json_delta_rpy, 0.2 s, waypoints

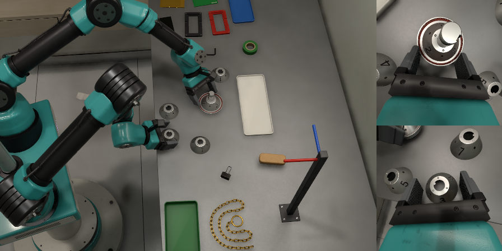R 539 -53 22, 86 1 -52, 1 -100 0, 81. L 722 59 24, 23 -58 -78, -93 -37 0, 78. Camera 329 -843 1581, 16 45 -88, 94 -34 0

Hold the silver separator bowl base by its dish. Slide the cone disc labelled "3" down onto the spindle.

{"right": {"position": {"x": 0.2, "y": -0.4, "z": -3.1}, "rotation": {"roll": -0.2, "pitch": 0.3, "yaw": 0.0}, "grip": 0.83}, "left": {"position": {"x": 0.5, "y": -2.0, "z": -5.6}, "rotation": {"roll": 0.4, "pitch": 0.1, "yaw": 0.0}, "grip": 0.80}}
